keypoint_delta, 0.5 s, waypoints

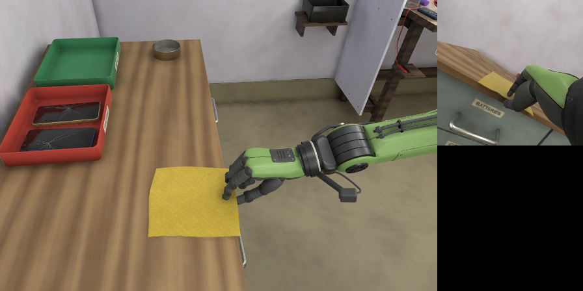R 43 501 394, -56 83 -6, -82 -56 -4, 2, tips 15 36 124, 15 61 126, 6 43 74, -10 40 66. Camera 507, 2 68 73, 100 -2 0

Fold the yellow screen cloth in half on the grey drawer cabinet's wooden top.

R504499503495497499503502499t505534482i507464481m500500495r500500495
